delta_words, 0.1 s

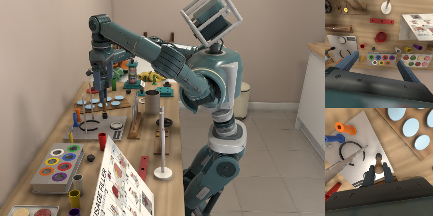R -301 706 1560, 1 100 0, 28 0 96, 24. L -211 437 1133, 0 100 0, -21 0 -98, 110. Base. Camera 826, 0 43 90, 100 -1 0

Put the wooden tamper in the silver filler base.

R down 2 tipaway 0 close 23 L right 0 B500500500
